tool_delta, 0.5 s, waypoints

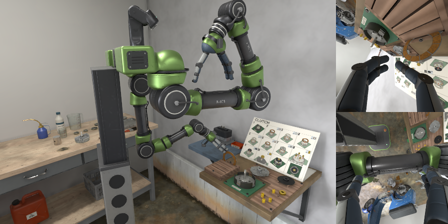R 164 89 778, 0 100 0, 94 0 35, 126, tips 0 -75 146, 12 74 147, -12 74 147. L 336 588 1188, 69 58 -44, 32 30 90, 13, tips 0 16 145, 12 -15 147, -12 -15 147. Base. Camera 1576, -1 27 96, 100 4 0

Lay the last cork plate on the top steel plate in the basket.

R500500500 L489557480520535562499t500500500i500500500m500500500 B500500500
